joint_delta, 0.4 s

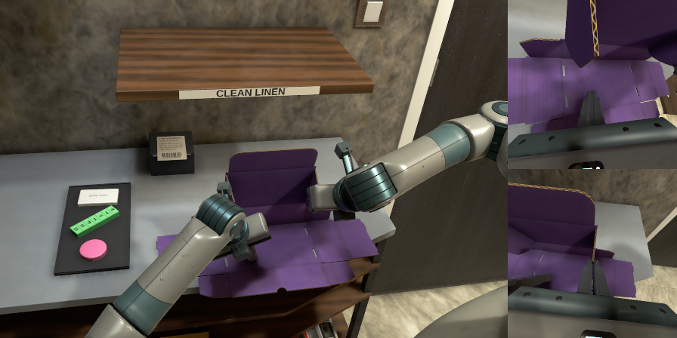R joints 91 29 -95 129 -133 101 -66, 605 -108 125, 66 -11 -74, -24 -97 -6, 3. L joints 51 30 -54 113 55 -82 56, 620 39 19, 33 -44 -84, -23 -90 38, 0. Torso joints 666. Base. Camera -70 409 827, 72 -37 -59, -42 -90 6

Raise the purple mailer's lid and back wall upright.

R498505502501500494500526 L498498497495496503498500 B500500500
